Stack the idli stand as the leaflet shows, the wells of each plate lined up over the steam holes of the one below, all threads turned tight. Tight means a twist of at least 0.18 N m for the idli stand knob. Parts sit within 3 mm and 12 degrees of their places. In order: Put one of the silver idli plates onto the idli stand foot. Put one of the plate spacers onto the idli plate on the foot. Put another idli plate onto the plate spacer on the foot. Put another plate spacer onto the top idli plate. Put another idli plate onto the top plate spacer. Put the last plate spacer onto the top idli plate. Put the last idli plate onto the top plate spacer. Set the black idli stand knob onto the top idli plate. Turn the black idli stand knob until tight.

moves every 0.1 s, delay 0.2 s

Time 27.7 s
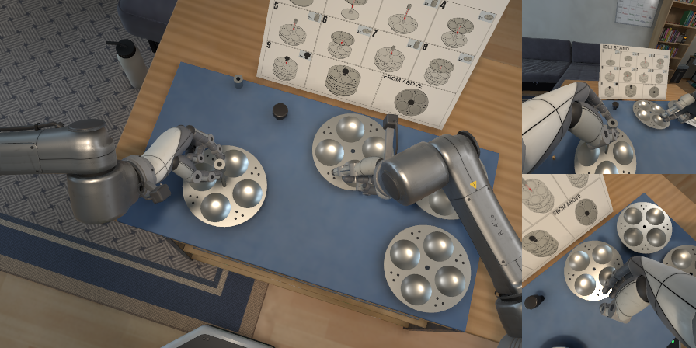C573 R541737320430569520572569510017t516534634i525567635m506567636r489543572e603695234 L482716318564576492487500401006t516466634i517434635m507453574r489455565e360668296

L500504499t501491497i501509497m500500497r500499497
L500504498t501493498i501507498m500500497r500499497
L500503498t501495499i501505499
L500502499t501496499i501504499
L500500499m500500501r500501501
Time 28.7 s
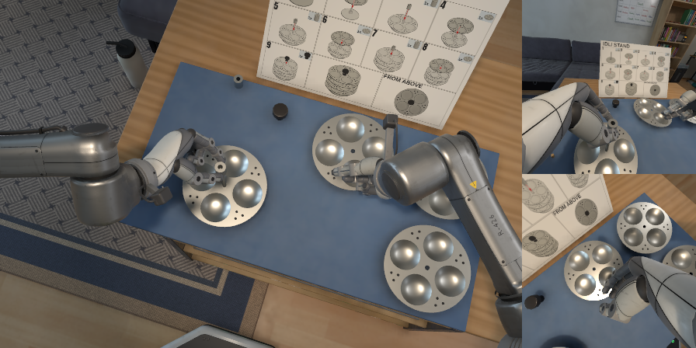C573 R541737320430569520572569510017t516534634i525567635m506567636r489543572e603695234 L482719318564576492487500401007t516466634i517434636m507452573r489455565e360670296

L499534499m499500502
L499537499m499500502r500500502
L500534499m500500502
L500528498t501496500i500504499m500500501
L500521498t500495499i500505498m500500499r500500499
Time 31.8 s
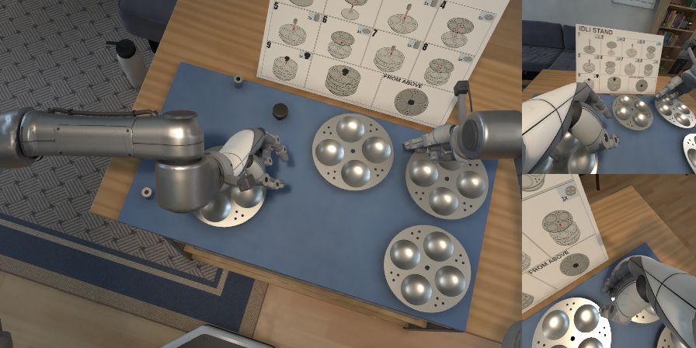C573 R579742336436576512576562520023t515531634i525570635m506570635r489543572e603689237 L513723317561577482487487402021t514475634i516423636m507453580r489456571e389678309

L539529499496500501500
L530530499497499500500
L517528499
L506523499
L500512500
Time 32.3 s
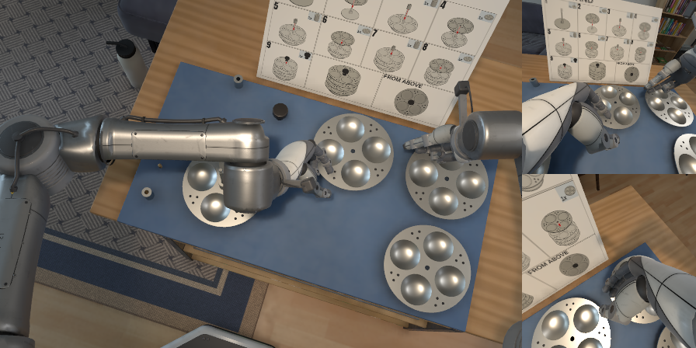C573 R579742336436576512576562520023t515531634i525570635m506570635r489543572e603689237 L534739316560576476488479403021t514475634i516423636m507453580r489456571e413688311

L499504499
hold
hold
hold
hold
L498498500
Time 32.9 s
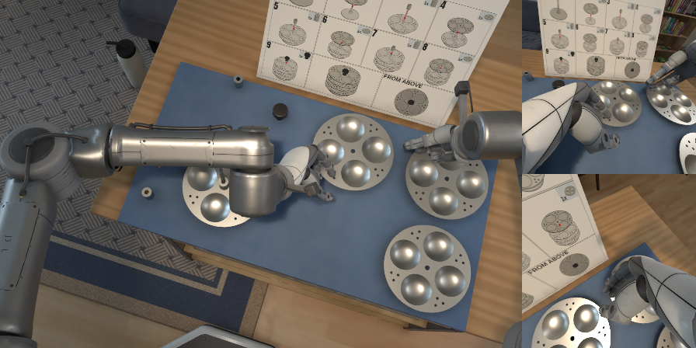C573 R579742336436576512576562520023t515531634i525570635m506570635r489543572e603689237 L535743316561576477488480403021t514475634i516423636m507453580r489456571e415692310

R498498500 L497498500
L498499500
hold
hold
R497500499 L499507499
R495502499 L499514499
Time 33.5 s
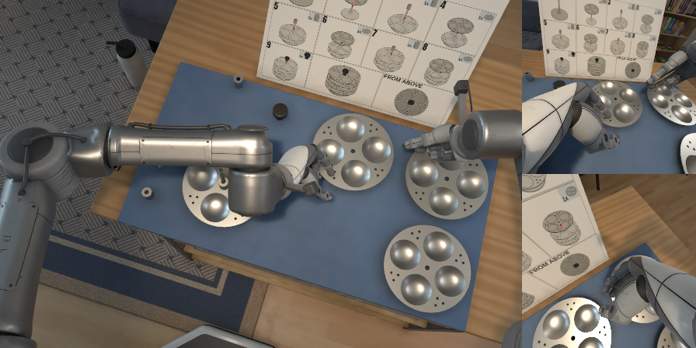C573 R579742336436576512576562520023t515531634i525570635m506570635r489543572e603689237 L535743317561576477488480403021t514475634i516423636m507453580r489456571e415692310

R495503499 L499515499
R495502500 L498512500500500500500
R490502500 L498511500
R485504499 L499510499
R483505499 L499506499i500498500
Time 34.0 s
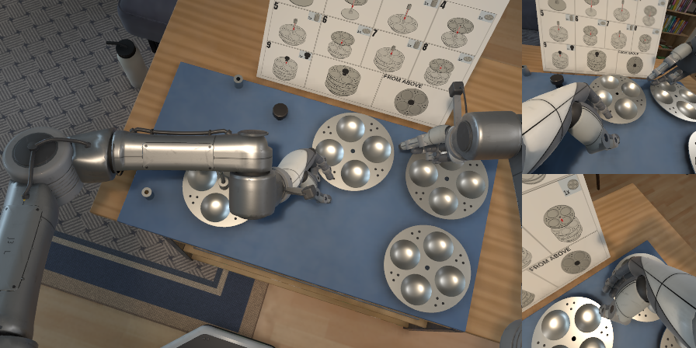C573 R577743336436576512576562520023t515531634i525570635m506570635r489543572e602690237 L535750317560576477488480403020t514475634i516425635m507453580r489456571e415695309

R483504499
R484503499 Li499496500
R486503499 Li499495501
R492501500
Li499494501
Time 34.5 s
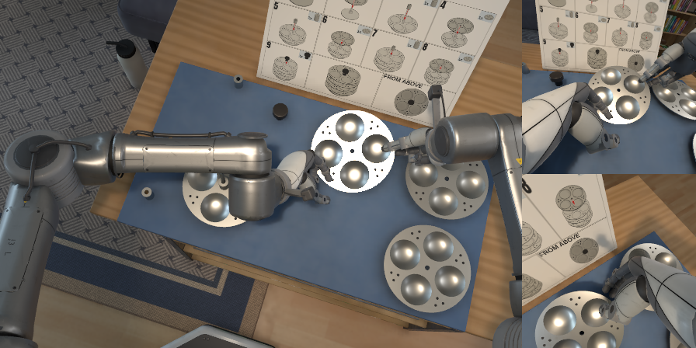C573 R568746336436576512576562520023t515531634i525570635m506570635r489543572e601692239 L535752317561576477488480403019t514475634i517426634m507453580r489456571e415697309

Li498494501
R499499499
Rt501507500i500492500m500493500 Li498493501
Rt505527493i499484494m499484492
Rt508537483i498484494m499484492 Li498492501
Rt508536479i497484493m499485491
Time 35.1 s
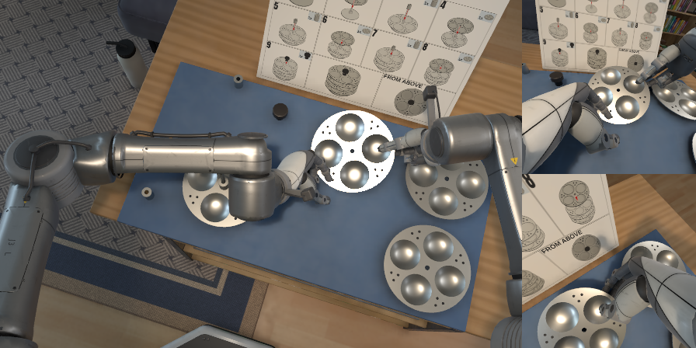C573 R567746336436576512576562520014t516535634i525566635m506566635r489543572e600693239 L535752317561576477488480403019t514475634i517426635m507453580r489456571e415697309

Rt508535476i497485492m500486490 Li498492501
Rt508534476m500486491 Li498492501
Ri498485492
Li498492501
Ri497485493m496483489
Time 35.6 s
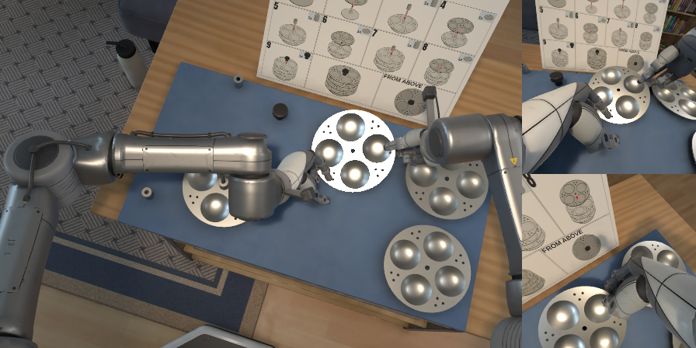C573 R567746336436576512576561520000t518548630i524560632m507560631r489543572e600693239 L535751317561576477488480403020t514475634i516424635m507453580r489456571e415697309

Li498491501
hold
hold
L497490498
R500497500499500501500 L493476497
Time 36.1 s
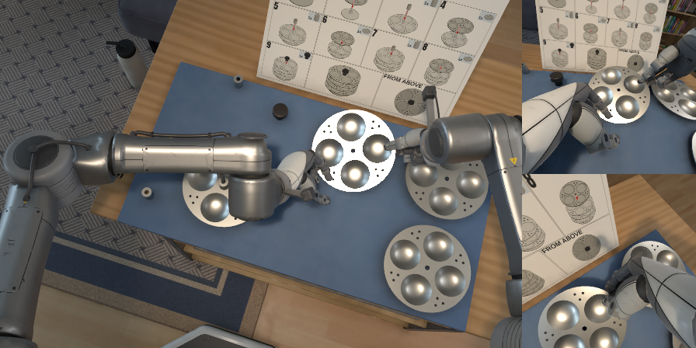C573 R567746336436576512576561520000t518548630i523560632m507560631r489543572e600692239 L535751317561576477488480403020t514475634i516424635m507453580r489456571e415697309

R500488500498500504500 L486462501501500500500
R499477499496501507500 L478455505502501499500i501505500
R499465498497506507500 L470455506502501499500i502507499
R498455497498511505500e502487502 L463460504502501500500i501507499
R496449496500514504500 L457466500502502500500
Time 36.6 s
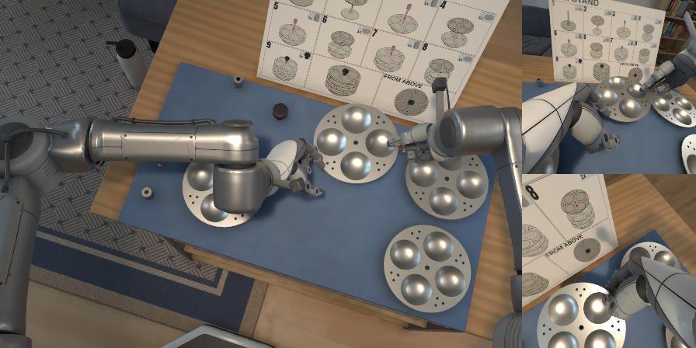C573 R567740336431572510572567516000t519549629i522561632m507559630r489543572e600691240 L528736318561576478488482402023t514475634i515418636m507453580r489456571e409688311

R491450494500515504500 L453472496503502499500
R478459488500515503500 L451476494503501499500
R464469482500515503500 L450478493502501499500
R455484477500515503500 L449480493502502499500
R452495475500515504500 L448485493502502500500
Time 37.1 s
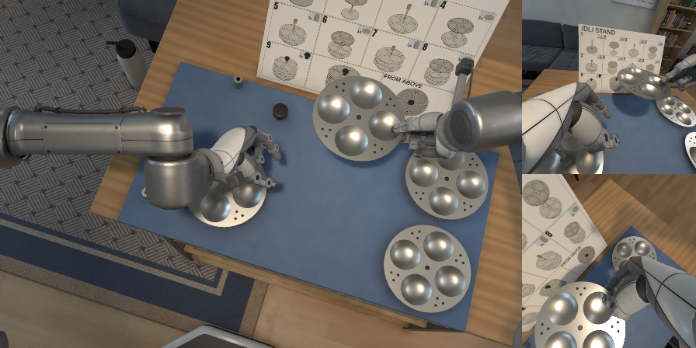C573 R561717333432568529570571497000t519549629i522562633m507559630r489543572e603683239 L504720318562577482486488402021t514475634i516423635m507453580r489456571e385676308

R450500475499515504500 L447492493502501500500
R449500475499515504500 L447498493502501499500
R449501475500515503500e485513514 L447505493502501499500
R449501475500516503500 L447511493503501500500
R449501475500516504500 L449517493503502500500
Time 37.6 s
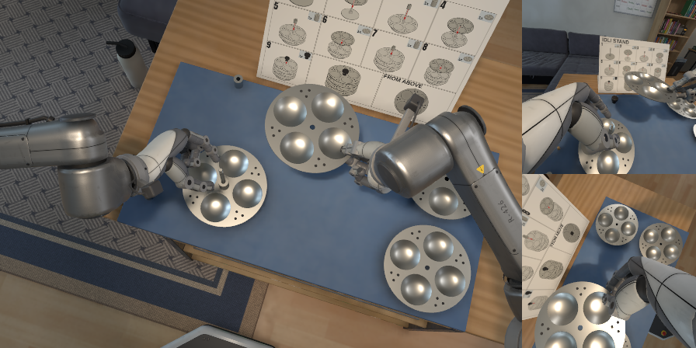C573 R536714321440564548562575478000t519549629i522562633m507559630r489543572e602685240 L477715314562577484484492402021t514475634i516423635m507453580r489456571e357666294

R449500475500515504500 L451521493502502499500
R449500475499515504500e474497526 L453523493502501499500
R450500475499515503500e474486528 L455524494502500499500
R455500477500513503500e474484526 L463526495502501500500
R461500480500512503500e474484524 L473528495
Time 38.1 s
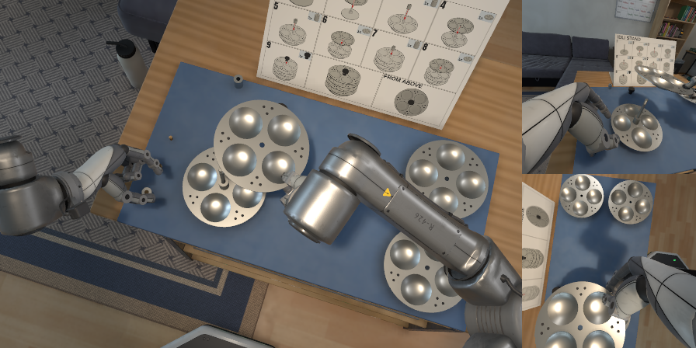C573 R509714309454561564549578461000t519549629i522562633m507559630r489543572e591689250 L450726312563577487482498402021t514475634i516423635m507453580r489456571e337657272

R466501483500511503500e473484522 L485526496501500500500
R471500485499509502500 L493523498
R483499490 L498513499
R494500495500501501500
L502499498
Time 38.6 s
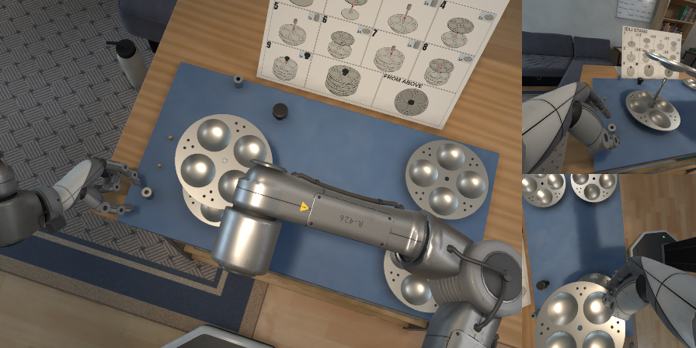C573 R491714300466560572537579452000t519549629i522562633m507559630r489543572e576681263 L439740310564576488481499402021t514475634i516423635m507453580r489456571e332658264

hold
hold
hold
R501499499 L501499498
L502499498
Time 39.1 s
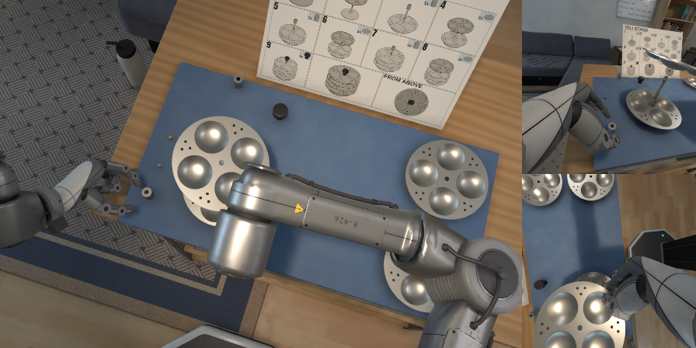C573 R490715300466560573536580452000t519549629i522562633m507559630r489543572e575681264 L439740310563577488482499402021t514475634i516423635m507453580r489456571e332659265

R502499498
hold
hold
hold
R500500499499499496500e497489504 L506505505
R500502500498498492500e491474509 L511512511
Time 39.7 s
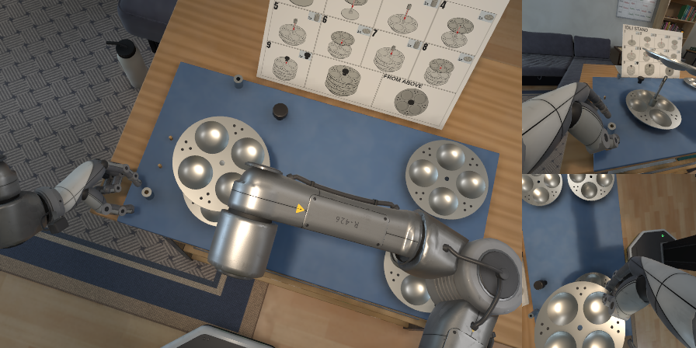C573 R490715300466560572536580452000t519549629i522562633m507559630r489543572e575681264 L439740310563577488482499402021t514475634i516423635m507453580r489456571e332659265

R499503501497497489500e489470511 L510516510
R500504501496497489500e487472510 L505518505
R500505499498497492500e488482507 L502518501
R500508498499499495500 L501516499
R501509498 L501509498
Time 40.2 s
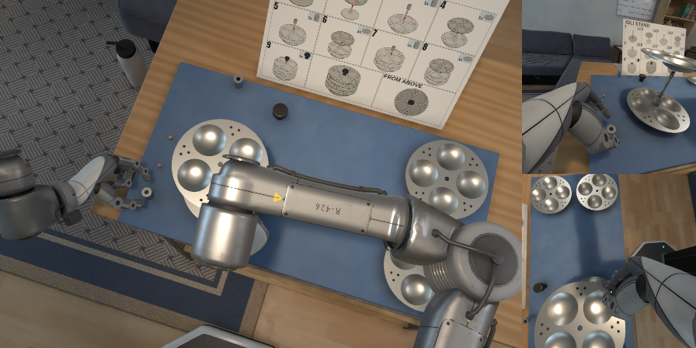C573 R490717301472568568549571450000t519549629i522562633m507559630r489543572e571670268 L443747315563576487481499402021t514475634i516423635m507453580r489456571e335667269

R501508499 L501502499
R501508499 L501500499
R501507499
R501507499
R500506498
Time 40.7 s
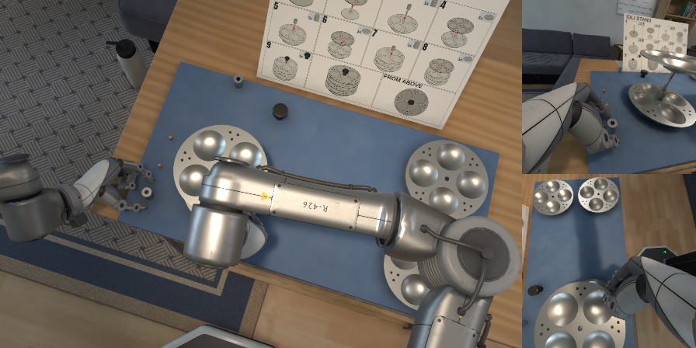C573 R490722301475570567553568449000t519549629i522562633m507559630r489543572e569670269 L443751315563577488482499402021t514475634i516423635m507453580r489456571e335671270

R500503498
hold
hold
hold
R501499499
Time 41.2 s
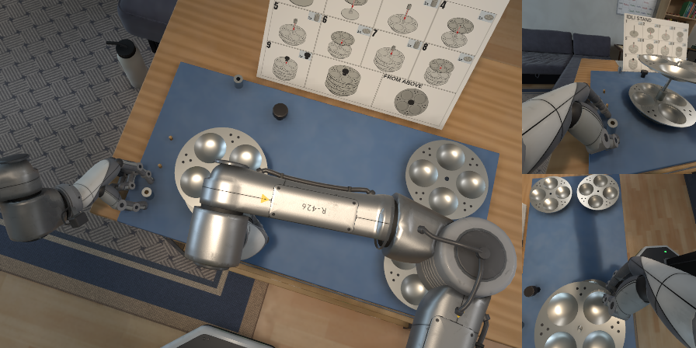C573 R490725301475570567553568449000t519549629i522562633m507559630r489543572e569672269 L443751315563577488482499402021t514475634i516423635m507453580r489456571e335671270

hold
R502499499
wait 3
R501508498 Lt500498500i500503500
R501518498 Lt501494500i500507500
R501525499 Lt501491500i500510500
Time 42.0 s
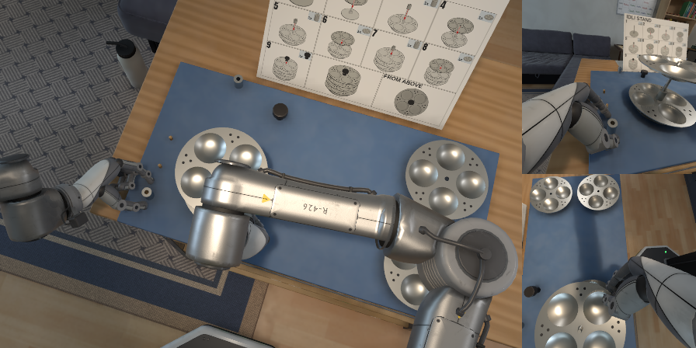C573 R491725301475570567553568449000t519549629i522562633m507559630r489543572e569672269 L443751315563577488482499402021t514475634i516423635m507453580r489456571e335671270

R501528498 Lt500496500i500505500
R500523498 Lt500497500i500504500
R501517498 Li501503499
R501512499 Lt501489497i502512496m500500498r500500498
R501509499 Lt500498500i500501500m500500501r500500501
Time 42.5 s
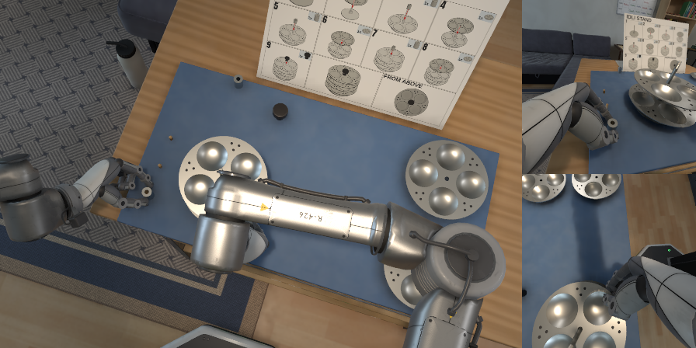C573 R491738301475570567553568449000t519549629i522562633m507559630r489543572e569680268 L443751315563577488482499402009t516468634i516432636m507453580r489456571e335672270

R501504498 Lt500494498i500504499m499500500r501500500
Lt501487496i502512496m500500498r500500498
Lt501481494i503519493m500500496
Lt501484495i503517494r500500497
R501499499500500500500t506525485i499487495m499488493 L501497498t501484495m500500497r500500497
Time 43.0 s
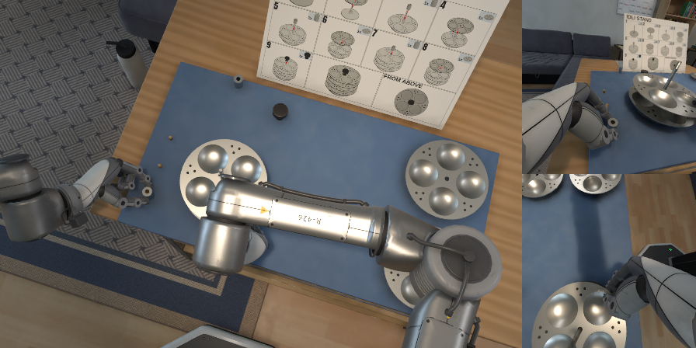C573 R491742301475570567553568449000t519549629i522562633m507559630r489543572e569682267 L443751315563577488482499402005t516465633i517435635m507453578r489456569e335671270

Rt502509496i500495499m500496498 L501489498t501485495i503514495m500500497r500500497
Rt500499500i501500500m500501500 L501480499t501486496i502513496m500500497r500500497
Ri500501500 L502475499t500487496m500500497r500499497
R501499497 L505474498t501488497i501513496m500500497r500499497
R504499490 L510469499t500489497i501511496m500500497r500499497
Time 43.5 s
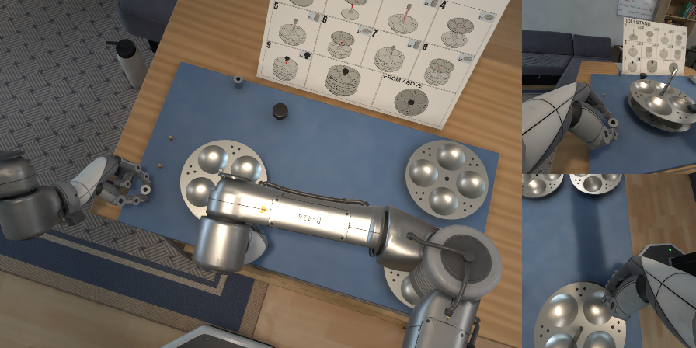C573 R491742301475570567553568449000t518547630i523563633m507560630r489543572e569682267 L443746315563577488482500402004t516465634i518435635m507453573r489456565e335668269

R508499483t500499500m500501500 L518464500500499500500t500491498i501510497m500500497
R510496479500499500500t498493503i503506502m500508505 L530463500500498500500t500492498i501507498m500499498r500499498
R513492478500498500500t498492504m500507505r500500499 L540464501500498500500t500493498i501506498m500499498r500498499
R523490480499497500500t499497502i502502501m500503502r500500498 L545467502500498500500t500494498i501505498
R535490481499496499500t499494502i501498501m500501501r500500499 L546470503t500496499i501504499m500499500r500500501e531510537
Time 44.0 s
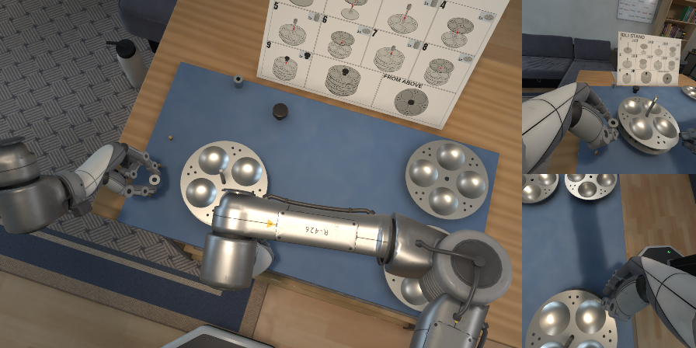C573 R494741294474569567553568450008t517542632i524567634m507565634r489543572e572682266 L453729315563577489484499401006t516465634i517435635m507452569r489454561e337662272

R546493482499495499500r500500501 L546473502500499500500t500495499i501505499m500500501
R551497483499495499500r500500501 L543478501500498500500t500491498i501509498
R553498484499494499500 L537487501t500491498i501510497
R552498485499494499500 L528495501t500491498m500500499r500500499
R542498487499496499500 L516499500t500494498i501507498
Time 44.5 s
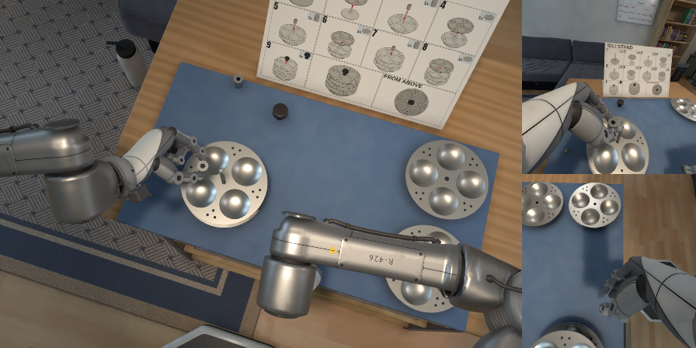C573 R515738284469571564558567454017t516534634i525567636m507568636r489543571e592677253 L476715317563577490487499401006t516465634i517435635m507452569r489454561e353667290

R530498490499497499500 Lt500495499i501505499m500500501r500500501
R515499495 Lt500497499i500503499m500500503
R505499498 Li500503499m500501504r500501503
Lt500498499i500502499m499501504r500501503
Lt500498500m499500504r500501504
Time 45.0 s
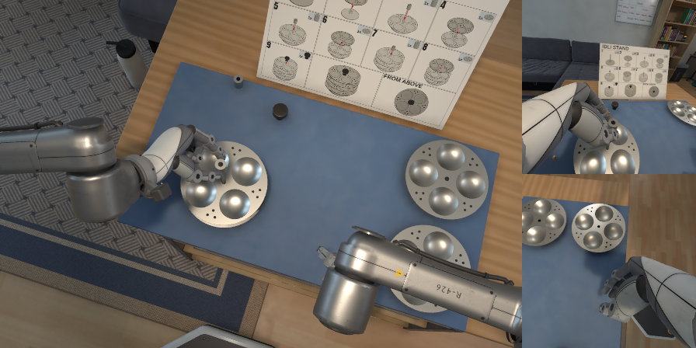C573 R532737279466572561562566457017t516534634i525567636m507568636r489543571e609671234 L482715317563577491487499401006t516466634i517434635m507452570r489454562e360670296

Lt500496499i501505499
Lt500492498i501509498m500499500r499500500
R499499499 Lt500490497i501510497m500500497r500499497
Lt500492498i501508498
Lt500494499i501506499m500500497r500499497
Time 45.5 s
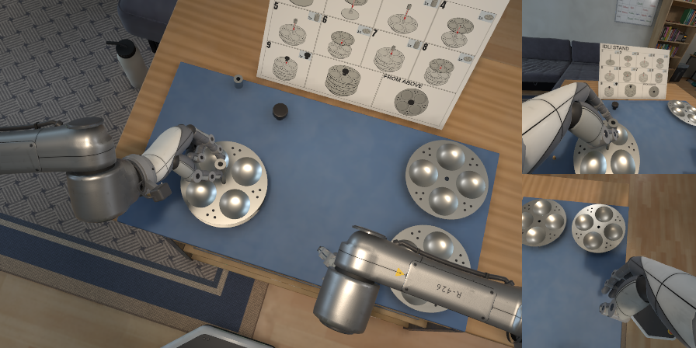C573 R532737279466572561562565457017t516534634i525567636m507568636r489543571e609671234 L482715318563577491487499401006t516466634i517435635m507452574r489455565e360671296

Lt500496499i501504499m500500499r500500499
Lt500497499i500503499m500500501r500501501
R499499499 Lt500497499m500500502r500501503
Lt500498500i500502500m500500503r500501503
L499501499m500500504r500501503
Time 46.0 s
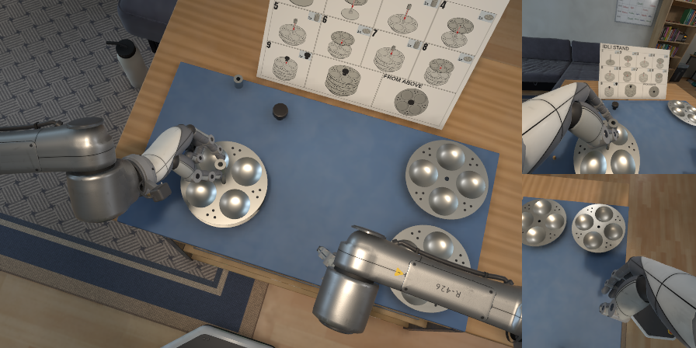C573 R532737280466572561562565457017t516534634i525567636m507568636r489543571e609671234 L482715318563577491487499401006t516466634i517435635m507452571r489455563e360671296

L499502499t500499500i500502499r500501503
L499504499i500501499m500500503
L500505499r500500502
L500505499m500500502
L500504499r500500501
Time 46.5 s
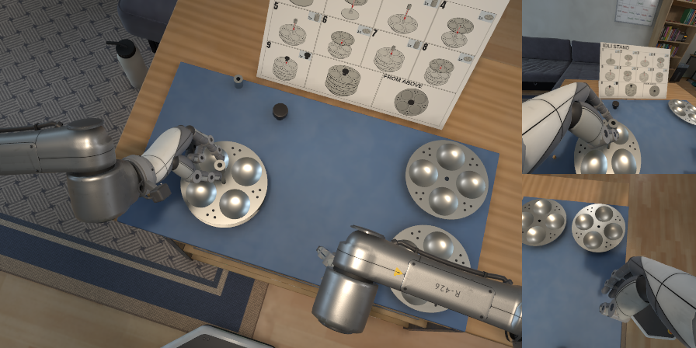C573 R532737280466572561562565457017t516534634i525567636m507568636r489543571e608671234 L482716318563577491487499401007t516467635i517434635m507453576r489456568e359671295

L500504499r500500501
L500503499
hold
hold
hold
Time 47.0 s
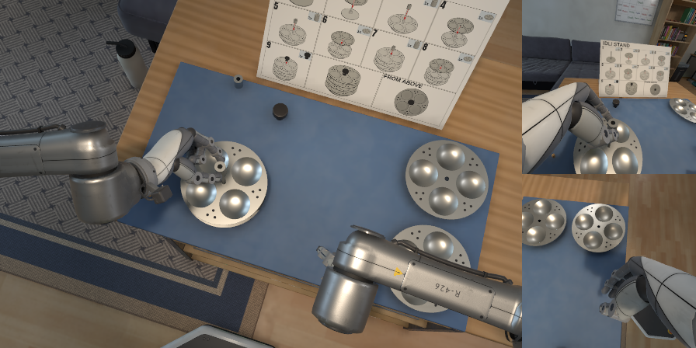C573 R532737280466572561562565457017t516534634i525567636m507568636r489543571e608671234 L482719318563577491487499401007t516467634i517434635m507453578r489456569e360673295

L500509499
L500519499
L500525499
L500527499
L500524499
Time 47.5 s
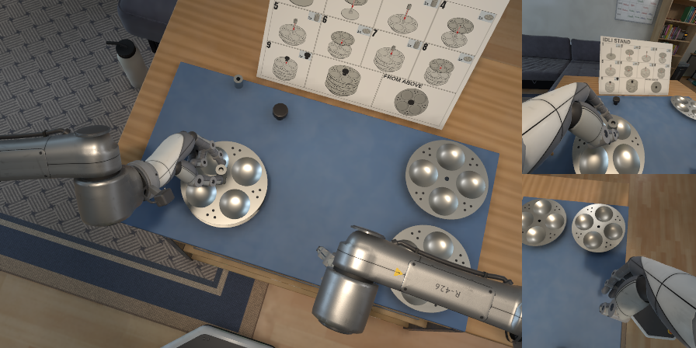C573 R532737280466572561562565457017t516534634i525567636m507568636r489543571e608671234 L482724318563577491487499401007t516467634i517434635m507453578r489456569e360676295

L500519499t500497500i500502500
L500513498t500497499r500500499
L500509499m500500499
L500505499t500498499
hold
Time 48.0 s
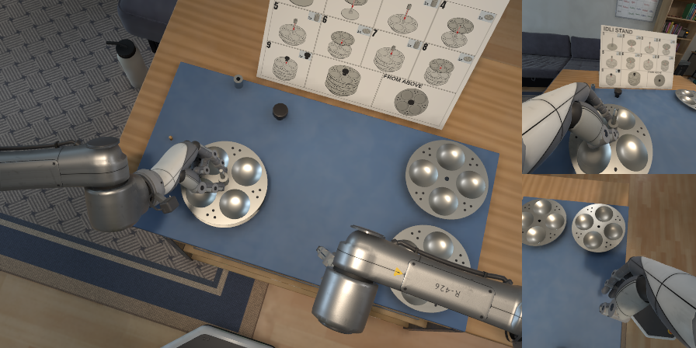C573 R532737280466572561562565457017t516534634i525567636m507568636r489543571e608671234 L482735318564577491487499401007t516466634i517434636m507453578r489456569e360684294

Lt500499500i500501500m500500501
Lr500500501
R503500498t500499500i500501500
R515499495500498500500t500497500i500503500m500503500 Lt500499500i500501500m500500499r501500500
R529498491500497500500 L500499499t500500499i500500499r500500499
R539498488500496500500m500502500 Lt500501500i500499500
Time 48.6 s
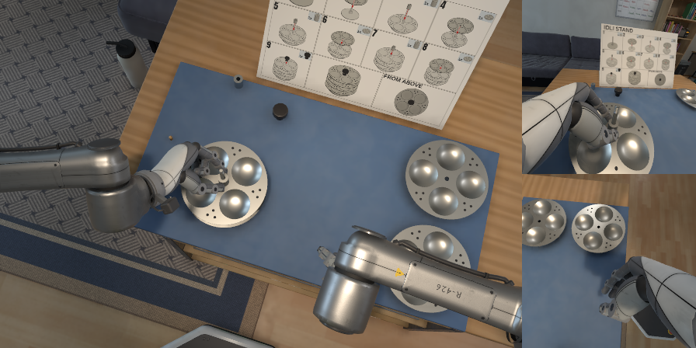C573 R533737279466572560562565457018t516534634i525567636m507568636r489543571e609671233 L482736318564577491487499401007t516467634i517434636m507453578r489456569e360685294

R543499486499495499500 Li500498500
R548498485499495499500e519478445 Lt500501500
R552498485499495499500 L500497499t499503500i499496500
R554498484499495499500 L499485499t499506500i499492500m500500502r500500502
R554498484499494499500 L499470499t499507500i500491500
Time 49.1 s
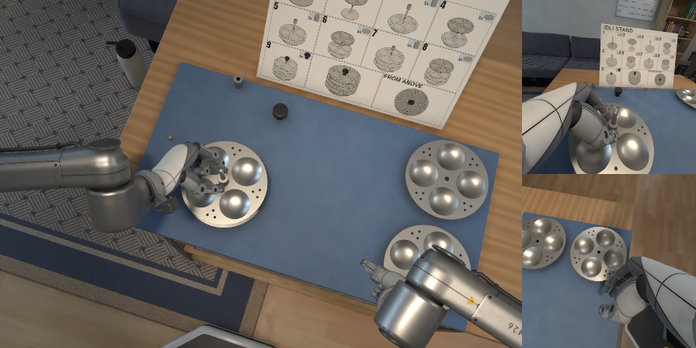C573 R555737273462573557566564461023t515531634i525570636m507570636r489543571e620663209 L482736318563577491487499401009t515468634i517433636m507453577r489456568e360684294

R554497484500494499500 L500456498r500500502e500471505
R553498484500494499500 L504450496500501500500t500502500m500500501e503466507
R553498484499495499500 L518456488499506501500r500500501e515475513
R553498484499495499500 L534469479498511501500m500500501e528487520
R551500486499495499500e494486474 L544487474497513502500e540501523
